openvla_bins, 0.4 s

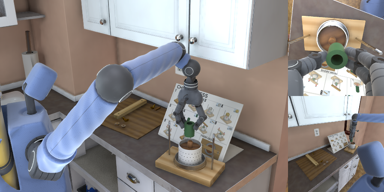R 205 127 1477, 3 91 40, -82 -20 54, 36, tips 0 -30 176, 15 29 178, -15 29 177. Base. Camera 1826, -3 -92 -39

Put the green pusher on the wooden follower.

130 137 113 126 127 130 35 128 128 128 128 128 128 128 128 128 128 128 128
